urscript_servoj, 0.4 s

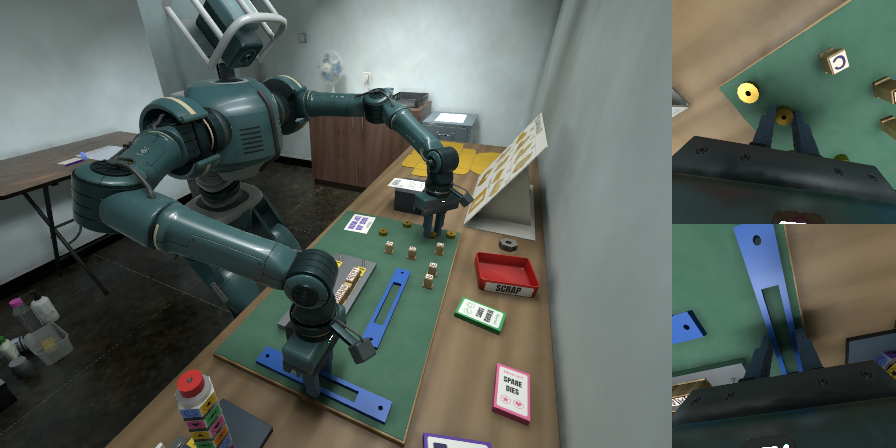R joints 96 58 -114 74 -82 73 15, 511 -435 29, 0 0 -100, -2 -100 0, 33. L joints 93 9 -115 53 -73 72 -2, 590 87 30, 1 0 -100, -68 -73 -1, 24. Torso joints 339. Base. Camera 686 -713 511, -38 77 -51, 90 43 -2
servoj([1.6727, 1.0204, -1.9922, 1.2957, -1.4265, 1.2660, 0.2651]) # right
rq_move(179) # right
servoj([1.6226, 0.1603, -2.0036, 0.9337, -1.2740, 1.2622, -0.0299]) # left
rq_move(200) # left
set_torso([0.339])
set_base([0.000, 0.000, 0.0000])

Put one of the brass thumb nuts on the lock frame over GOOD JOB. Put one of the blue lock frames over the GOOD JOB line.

servoj([1.7198, 1.0519, -1.9801, 1.4205, -1.4555, 1.3076, 0.1820]) # right
rq_move(255) # right
servoj([1.6231, 0.1610, -2.0036, 0.9350, -1.2741, 1.2620, -0.0295]) # left
rq_move(255) # left
set_base([0.000, 0.000, -0.0001])
